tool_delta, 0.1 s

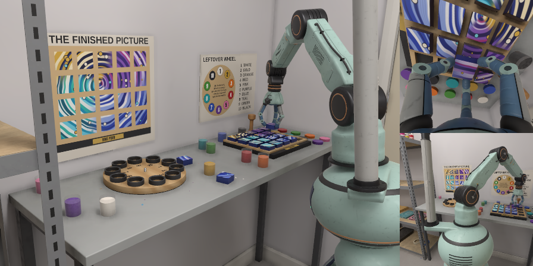R 340 363 1603, -1 100 -1, -52 1 86, 49, tips 0 -32 146, 28 16 146, -28 16 147. Base. Camera 1297, 1 25 97, 100 -2 0

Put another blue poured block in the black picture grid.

R469516508499499501486t500505499i493496498m507497498 B500500500
